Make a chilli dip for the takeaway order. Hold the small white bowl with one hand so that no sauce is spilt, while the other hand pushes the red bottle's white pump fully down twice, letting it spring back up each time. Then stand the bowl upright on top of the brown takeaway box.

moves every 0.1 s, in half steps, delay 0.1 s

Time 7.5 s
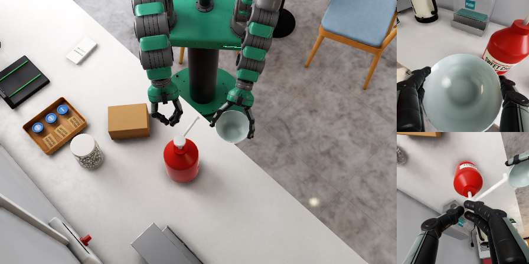C565 R476794399509592461598499521000t500495645i512509646m488509646e461743489 L528831414476564427405501532123t500573646i512436647m488429647e560748510

R528504457488494498500i500495500m500495500 L433486539
R519504473492496498500t500504498i500498499m500498499 L431492523500504500500
R508500488494498498500t500510496i500494497m500494497 L428498511
Rt500515492i500490495m500490495 L430500507
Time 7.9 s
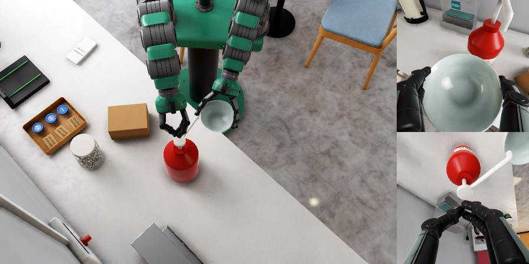C565 R482794391511589455597500525000t500496645i512505646m488505646e464748483 L513829421473564428406501535123t500573646i512436647m488429647e551745518

Rt500508496i500494497m500494497 L442498504
R500500500t500501500i500499500m500499500 L458498502t500485505i500517503m500511504
Rt500499500i500500499m500500499 L476498501
Rt500501500i500499500m500499500 L492498500500502502500
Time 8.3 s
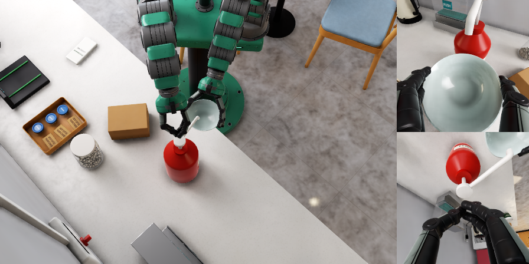C565 R482794391512588454597500525000t500497645i512505646m488505646e464747483 L502829421473564428406501535124t500573646i512436647m488429648e539745518

hold
Ri500499500m500499500
R500502498 L498498498
R500512494t500501499 L494498488
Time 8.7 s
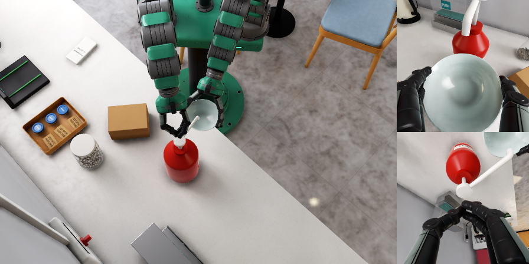C565 R482794391512588454597500525000t500497645i512506646m488506646e464747483 L502829421472564429407500536124t500574646i512436648m488429648e539745518

R502524490 L491498478
R502530490 L489498474
R502532492 L489500476
R500532496 L493502486
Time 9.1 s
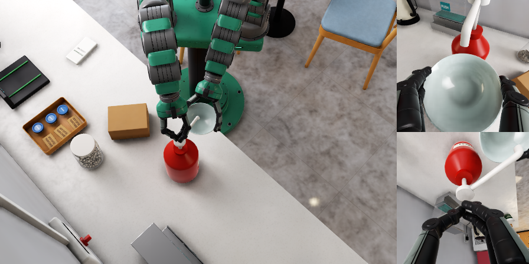C565 R482799389512588454597500525000t500497645i512506646m488506646e464749482 L500828417472564428407500536124t500574646i512436648m488429648e537746515

R500530500
R500530500
R498536500
R498536500
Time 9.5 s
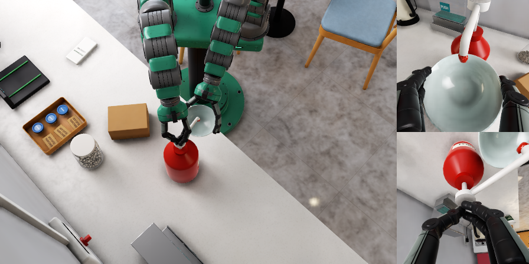C565 R482805388512588454597500525000t500496645i512505645m488506646e464749483 L499829416472564428407500536124t500574646i512436648m488429648e537746513

R498534500 Lm500510503
R498532500
R498528500
R498524500
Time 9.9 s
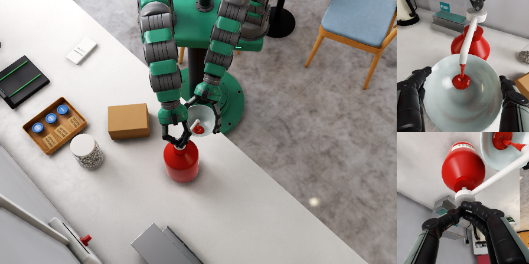C565 R482809388512588454597500525000t500496645i512504644m488506646e464750483 L499829416472564428407500536124t500574646i512436648m488430648e537746513

hold
hold
hold
hold
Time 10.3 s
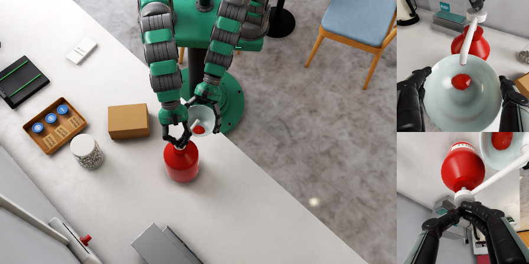C565 R483809388512588454597500525000t500496645i512504644m488506646e464750483 L499829416472564428407500536124t500574646i512436648m488430648e537746513

hold
hold
Lm500508503
R496512500
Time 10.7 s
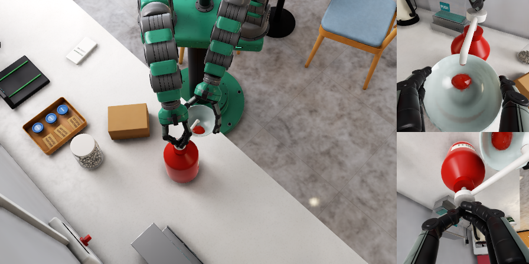C565 R483809388512588454597500525000t500496645i512504644m488506646e464750483 L499829416472564428407500536124t500574646i512436648m488430648e537746513

R496490500
R496470500
R498464500
R498470500
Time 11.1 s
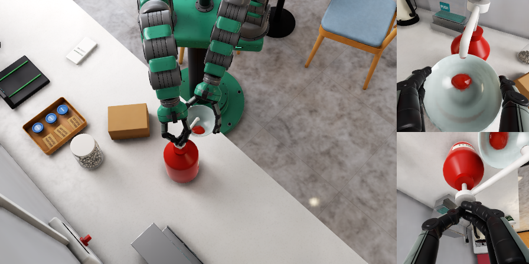C565 R482804388512588454597500525000t500496645i512505645m488506646e464749483 L499829416472564428407500536124t500574646i512436648m488429648e537746513

hold
hold
R500498500
hold
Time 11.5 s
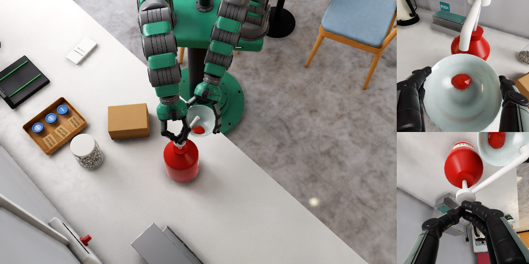C565 R482801389512588454597500525000t500496645i512505646m488506646e464749482 L499829416472564428407500536124t500574646i512436648m488429648e537746513

hold
R500512498
R500524498
R500530500
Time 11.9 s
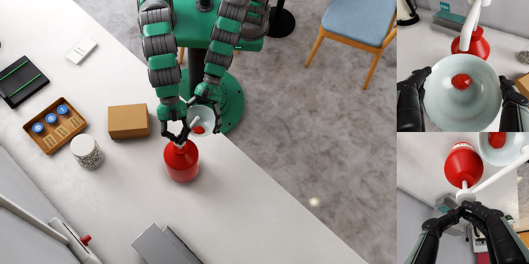C565 R482803388512588454597500525000t500496645i512505646m488506646e464749482 L499829416472564428407500536124t500574646i512436648m488429648e537746513

R500534502
R500536502
R498534500
R498532500
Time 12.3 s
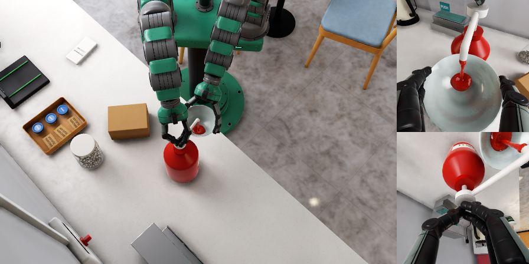C565 R482808388512588454597500525000t500496645i512504645m488506646e464750483 L499829416472564428407500536124t500574646i512436648m488429648e537746513

R498530500
hold
hold
hold
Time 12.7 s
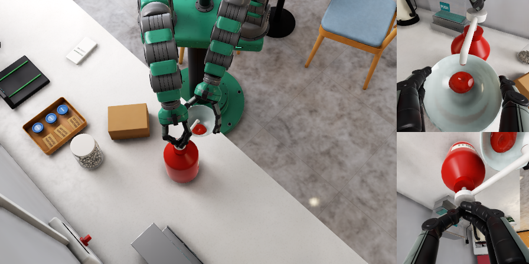C565 R483809388512588454597500525000t500496645i512504644m488506646e464750483 L499829416472564428407500536124t500574646i512436648m488429648e537746513

hold
Lt500485505i500518503
hold
hold
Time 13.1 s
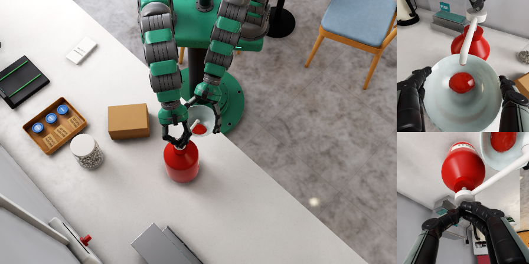C565 R482809388512588454597500525000t500496645i512504644m488506646e464750483 L499829416472564428407500536124t500574646i512437648m488429648e537746513

Li500517503m500508502
hold
R496518500
R496504500i500502502
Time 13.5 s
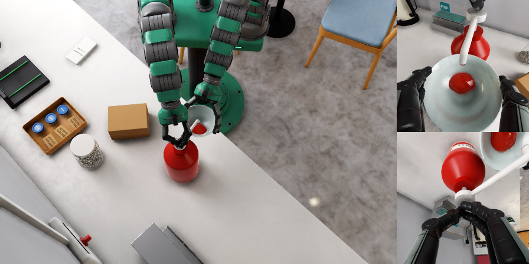C565 R482809388512588454597500525000t500496645i512504644m488506646e464750483 L499829416472564428407500536124t500574646i512437648m488431648e537746513

R496486500
R498460500
R496438500
R486428505
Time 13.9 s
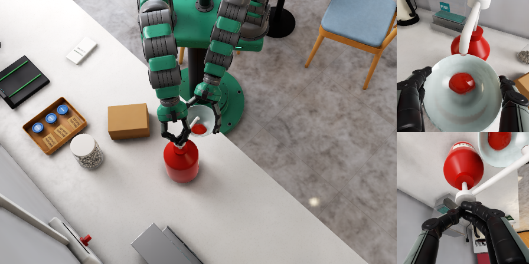C565 R482802389512588454597500525000t500496645i512505645m488506646e464749483 L499829416472564428407500536124t500574646i512437648m488431648e537746513

R470426509t500501499 L500498502t500484505i500518503m500505502
R447442514t500492502i500508502m500507501 L504498512
R427462521t500476502i500522502m500517501 L509500524
R419476523t500466501i500527501m500530501 L514500543
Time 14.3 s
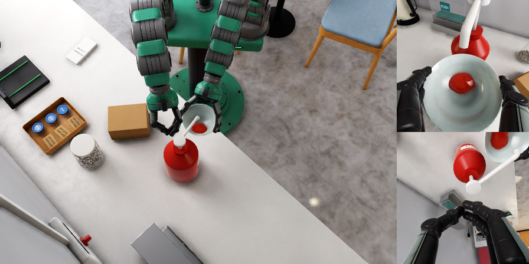C565 R474789391512588454597500525000t500492645i512510647m488509647e460747482 L500829418472564428407500536124t500574646i512436648m488430648e537746514

R417480525t500472500i500524500m500527500 L512498556
R417484523t500484499i500516499m500518499 L482496553500502500500
R417482523t500494499 L446502544502506498500
R417480523 L419504527502508498500
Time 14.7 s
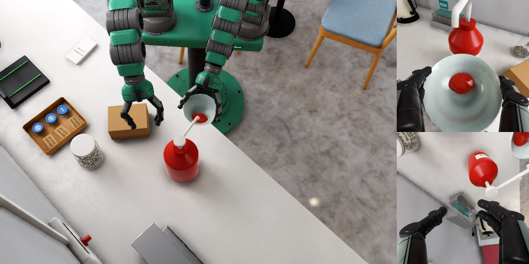C565 R456785396512588454597500525059t500461646i512537647m488537647e449742488 L498829428471564429407500537124t500574646i512436648m488430648e538744523

R417480523 L408502512502508500500
R417480525 L404502504500510500500
R419480525 L404502504500510502500
R415480523 L404500504500510502500
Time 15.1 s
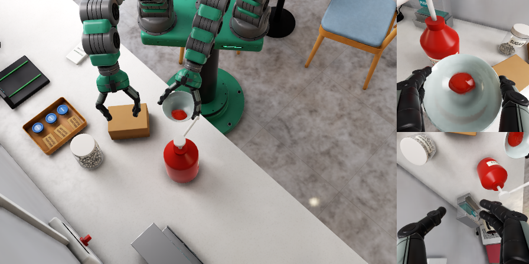C565 R438780401512588454597500525062t500460646i512539647m488539647e438740492 L479830431467565431410500543124t500574646i512436648m488430648e524746525

R417482521 L406500504500508500500
R419484523 L406504506500508500500
R417482525 L406502506500510502500
R417480523 L406498504500510502500
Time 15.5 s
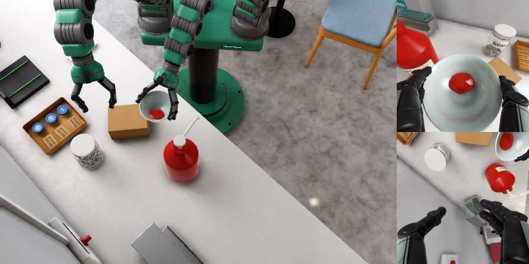C565 R420777406512588454597500525062t500460646i512539647m488539647e428740494 L458831432463565433413500549124t500574646i512436648m488430648e510749524

R423484523e450516490 L408502504500510500500
R439488516e454514492 L408504504498510502500
R458494512e462512492 L414502503498508502500
R480494505e480508495 L434514503500506500500
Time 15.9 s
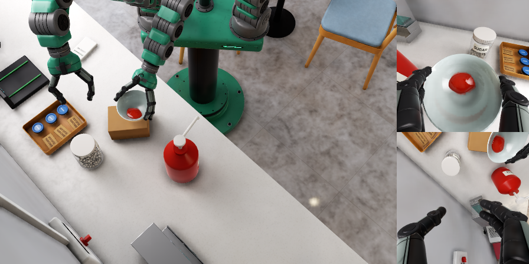C565 R405773411512588454597500525062t500460646i512539647m488539647e417742494 L437831433458564436416500554124t500574646i512436648m488430648e498753524

Re492504496 L456526502
L480534501500502502500
L496536500
L500530500
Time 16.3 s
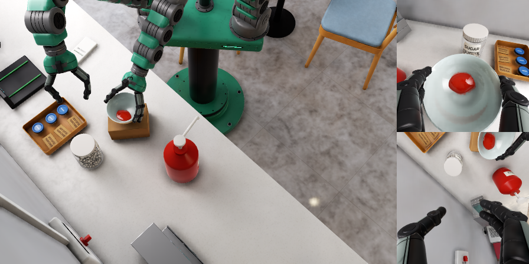C565 R404773411512588454597500525062t500460646i512539647m488539647e415743493 L429837434457565437417500556124t500574646i512436648m488430648e490758522

L498520500
L500516500
L502514500
L502510500
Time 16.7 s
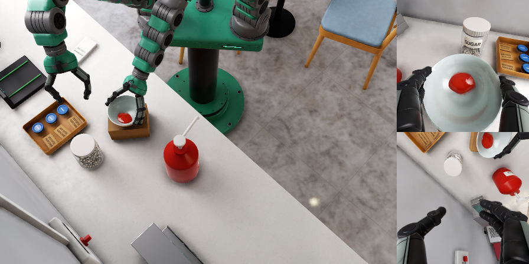C565 R404773411512588454597500525062t500460646i512539647m488539647e415743493 L429842434457564437417500556124t500574646i512436648m488430648e489761520

hold
L500504500
hold
Lt500489504i500514503m500505502
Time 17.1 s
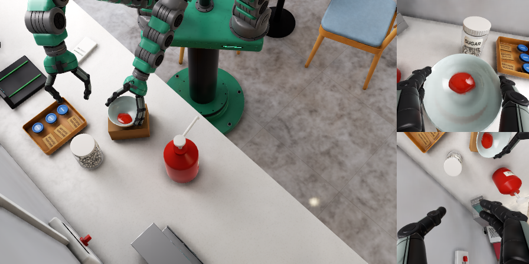C565 R404773411512588454597500525062t500460646i512539647m488539647e415743493 L429842433457564437417499556124t500574646i512436648m488430648e489761520

Lt500496501i500505501m500502500
L502502500t500501500i500499500m500499500
L502500500t500501500i500499500m500499500
Lt500501500i500499501m500498500
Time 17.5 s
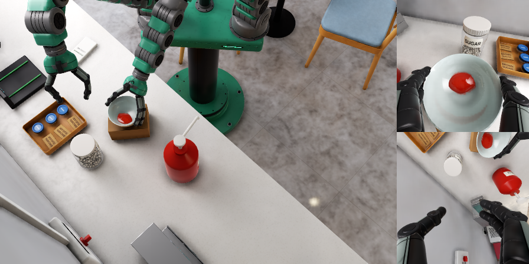C565 R404773411512588454597500525062t500460646i512539647m488539647e415743493 L429842433457564437417499556126t500576645i512435648m488428647e489761520

L500498500t500501499i500498500m500498499
L500496500t500504497i500493499m500495497
L502488502t500512492i500484493m500487492
L504476506t500515490i500479489m500483489
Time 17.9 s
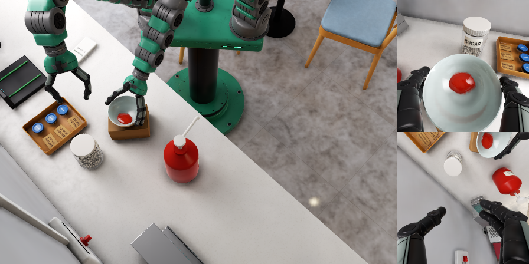C565 R404773411512588454597500525062t500460646i512539647m488539647e415743493 L429842434457565437417500556126t500579643i512429647m488424645e489761520

L506456512i500482489
L511440516
L513424522
L515416523
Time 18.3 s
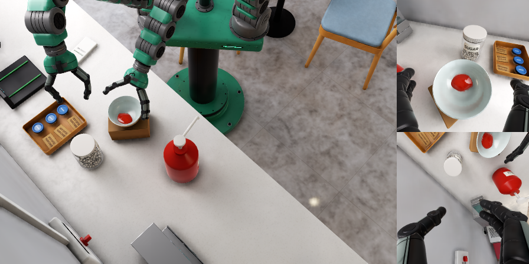C565 R404773411512588454597500525062t500460646i512539647m488539647e415743493 L431831436457564437417500556126t500593634i512410636m488409635e492756524

L513422522e531458531
L513434520e529464525
L511452514e521476519
L506468508e511486514
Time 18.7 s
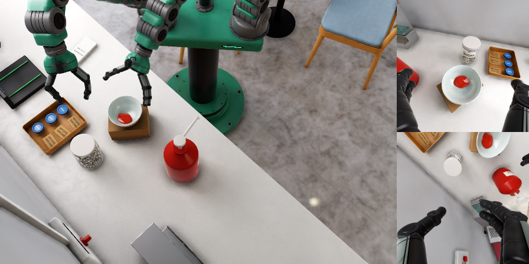C565 R404773411512588454597500525062t500460646i512539647m488539647e415743493 L434815441457564437417500556126t500593634i512408635m488408635e498747532

L504488504
L502498502
hold
hold
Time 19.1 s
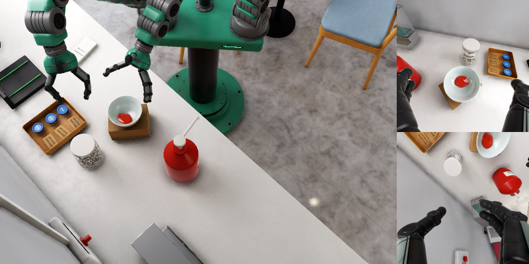C565 R404773411512588454597500525062t500460646i512539647m488539647e415743493 L435813442457564437417500556126t500593634i512408635m488408635e500745534

hold
hold
hold
hold
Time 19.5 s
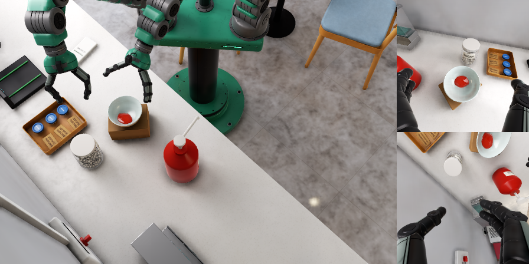C565 R404773411512588454597500525062t500460646i512539647m488539647e415743493 L435813442457564437417500556126t500593634i512408635m488408635e500745534

hold
hold
hold
hold
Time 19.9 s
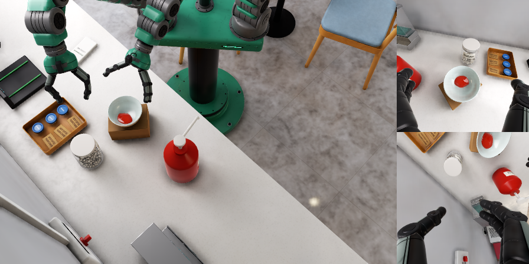C565 R404773411512588454597500525062t500460646i512539647m488539647e415743493 L435813442457564437417500556126t500593634i512408635m488408635e500745534

hold
hold
hold
hold
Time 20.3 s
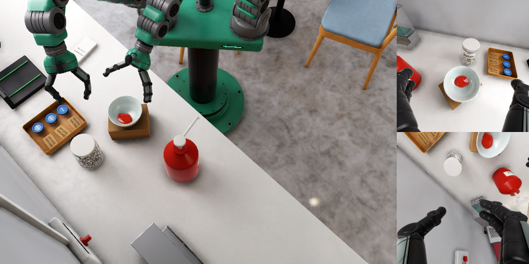C565 R404773411512588454597500525062t500460646i512539647m488539647e415743493 L435813442457564437417500556126t500593634i512408635m488408635e500745534

done
